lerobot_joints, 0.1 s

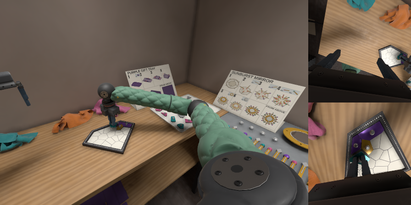R joints 57 57 -53 109 -104 103 125, 734 -371 51, 0 0 -100, -99 -16 0, 11. L joints 105 25 -89 92 -77 96 -112, 788 -10 295, 0 0 -100, 0 -100 0, 110. Torso joints 545. Base. Camera 125 -70 550, 59 -64 -49, -74 -68 1
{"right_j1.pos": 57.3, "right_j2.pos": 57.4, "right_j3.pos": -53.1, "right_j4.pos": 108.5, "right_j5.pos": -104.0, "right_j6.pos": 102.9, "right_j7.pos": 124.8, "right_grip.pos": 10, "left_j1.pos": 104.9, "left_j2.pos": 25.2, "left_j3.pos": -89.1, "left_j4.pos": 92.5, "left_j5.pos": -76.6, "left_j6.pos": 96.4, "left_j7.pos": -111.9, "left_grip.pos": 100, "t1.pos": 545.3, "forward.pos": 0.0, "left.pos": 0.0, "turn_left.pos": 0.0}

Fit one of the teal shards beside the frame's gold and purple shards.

{"right_j1.pos": 57.2, "right_j2.pos": 57.4, "right_j3.pos": -53.2, "right_j4.pos": 108.6, "right_j5.pos": -104.2, "right_j6.pos": 102.7, "right_j7.pos": 124.7, "right_grip.pos": 0, "left_j1.pos": 104.9, "left_j2.pos": 25.2, "left_j3.pos": -89.1, "left_j4.pos": 92.5, "left_j5.pos": -76.6, "left_j6.pos": 96.4, "left_j7.pos": -111.9, "left_grip.pos": 100, "t1.pos": 545.2, "forward.pos": 0.0, "left.pos": 0.0, "turn_left.pos": 0.0}
